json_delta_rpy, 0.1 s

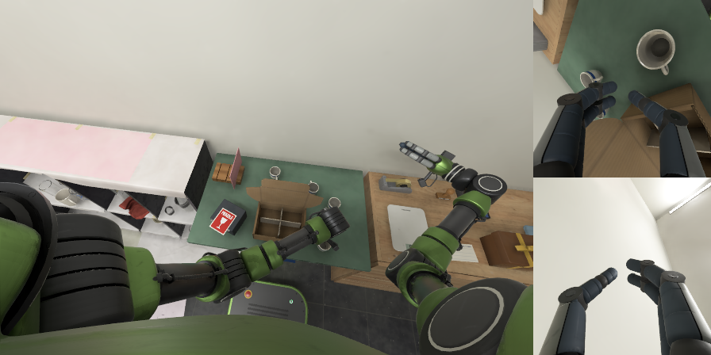R 610 -370 431, 33 92 20, -78 15 60, 12, tips 0 -15 145, 12 14 147, -12 14 146. L 411 -172 120, 45 -26 -86, -59 64 -50, 16, tips 0 17 145, 12 -15 146, -12 -16 146. Base. Camera 101 7 984, 51 8 -86, 15 -99 0

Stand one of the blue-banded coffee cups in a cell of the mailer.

{"left": {"position": {"x": -1.9, "y": -1.4, "z": -0.2}, "rotation": {"roll": 2.1, "pitch": -0.8, "yaw": -6.6}}}
